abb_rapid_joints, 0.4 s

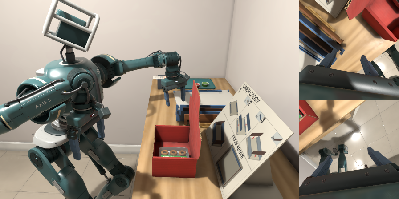R joints 113 73 -86 124 111 -107 54, 331 -299 186, 0 0 -100, 0 -100 0, 110. L joints 96 46 -79 107 91 -103 19, 454 199 146, 11 5 -99, -67 -74 -11, 74. Torso joints 278. Base. Camera 736 -756 587, -37 84 -40, 92 39 -2
T_ROB_R: MoveAbsJ [112.7,73.0,-85.6,123.8,111.1,-107.4,54.5], vmax, fine, tool0;
T_ROB_R: g_MoveTo 110.0;
T_ROB_L: MoveAbsJ [95.7,45.7,-78.7,106.8,91.2,-103.1,18.5], vmax, fine, tool0;
T_ROB_L: g_MoveTo 74.3;
Set_torso [278.3];
Set_base [0.0,0.0,0.0];

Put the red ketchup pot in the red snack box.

T_ROB_R: MoveAbsJ [112.6,73.0,-85.7,123.9,111.0,-107.4,54.5], vmax, fine, tool0;
T_ROB_L: MoveAbsJ [94.3,56.5,-79.6,98.6,90.2,-102.2,-25.8], vmax, fine, tool0;
Set_torso [279.2];
Set_base [-0.1,0.2,0.0];
